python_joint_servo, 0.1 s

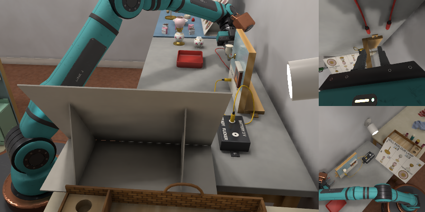R joints -41 37 72 -45 102 125, 795 432 74, 13 -80 -58, 99 16 0, 33. Camera 551 -657 515, -6 84 -54, 100 7 0
arm.servo_j([-0.714, 0.652, 1.248, -0.788, 1.788, 2.174])
arm.gripper.move(0.033)

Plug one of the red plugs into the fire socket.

arm.servo_j([-0.713, 0.657, 1.258, -0.786, 1.778, 2.184])
